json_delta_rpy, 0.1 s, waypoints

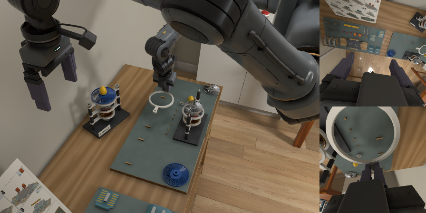R 478 -260 163, 1 -38 -93, 100 -1 1, 12. L 541 374 625, 0 0 -100, 0 -100 0, 94. Base. Camera 180 779 1042, 22 -70 -68, -95 -32 3

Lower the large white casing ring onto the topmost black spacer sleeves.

{"right": {"position": {"x": -22.4, "y": -1.1, "z": 40.1}, "rotation": {"roll": -0.2, "pitch": 0.5, "yaw": -0.1}, "grip": 0.01}, "left": {"position": {"x": -0.1, "y": 0.0, "z": 0.5}, "rotation": {"roll": 0.1, "pitch": 0.0, "yaw": 0.0}}, "base": {"forward": 0.4, "left": 0.0, "turn_left": 0.0}}
